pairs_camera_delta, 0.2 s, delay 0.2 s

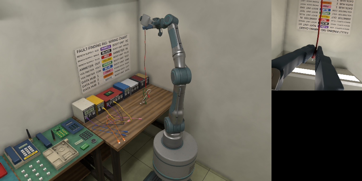R 67 -478 1440, -67 -9 74, -74 21 -64, 8. Base. Camera 1087, -1 -86 -51

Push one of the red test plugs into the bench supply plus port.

position x=-1 y=-7 z=-3 rotation rx=+1.0 ry=-0.5 rz=+0.8 grip=-1 | base forward=+0 left=+0 turn_left=+0.0
